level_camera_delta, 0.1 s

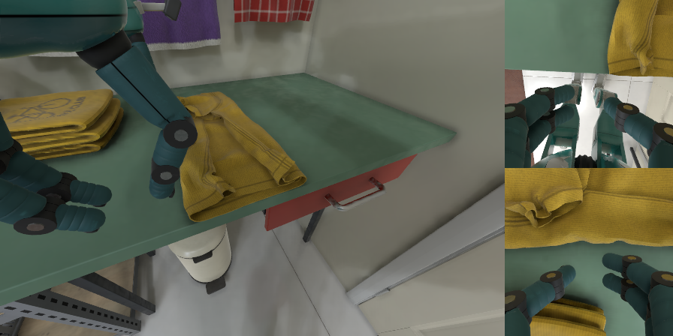R -181 109 312, -2 100 7, 49 7 -87, 26, tips 0 -22 146, 12 21 147, -12 21 147. L -94 97 82, 0 100 1, 92 0 39, 29, tips 0 24 146, 12 -22 147, -12 -22 146. Base. Head -15 42. Camera 1044, 0 67 74, 100 0 0

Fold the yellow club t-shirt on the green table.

R526496493499514500503t500498500i500501500m500500500 L502501505500500500501t500501500i500499500m500500500 B500500500
